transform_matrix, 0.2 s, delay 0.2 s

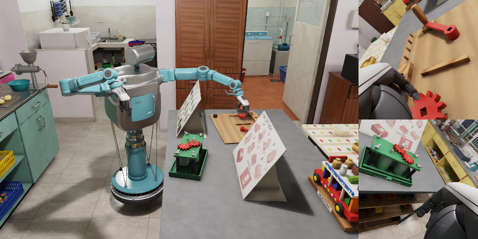R 490 -331 245, 0 1 -100, 100 0 0, 42, tips 15 8 125, 15 86 125, 6 43 74. L 654 517 46, 0 0 -100, -100 3 0, 30, tips 15 -16 124, 15 -76 125, 6 -44 67. Base. Camera 1803 -1050 854, -70 59 -41, 65 76 -1
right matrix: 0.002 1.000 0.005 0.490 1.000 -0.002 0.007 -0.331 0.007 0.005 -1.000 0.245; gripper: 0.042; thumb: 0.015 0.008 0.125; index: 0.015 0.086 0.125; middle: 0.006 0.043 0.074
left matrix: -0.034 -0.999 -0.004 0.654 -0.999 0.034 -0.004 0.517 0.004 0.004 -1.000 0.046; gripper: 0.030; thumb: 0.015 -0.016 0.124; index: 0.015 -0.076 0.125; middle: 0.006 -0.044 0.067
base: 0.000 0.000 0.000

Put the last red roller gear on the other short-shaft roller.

right matrix: 0.002 1.000 0.005 0.490 1.000 -0.002 0.008 -0.331 0.008 0.005 -1.000 0.245; thumb: 0.015 0.007 0.125; index: 0.016 0.086 0.125; middle: 0.006 0.043 0.075
left matrix: -0.035 -0.999 -0.003 0.654 -0.999 0.035 -0.003 0.516 0.003 0.003 -1.000 0.065; gripper: 0.015; thumb: 0.016 -0.030 0.122; index: 0.017 -0.062 0.123; middle: 0.006 -0.044 0.063
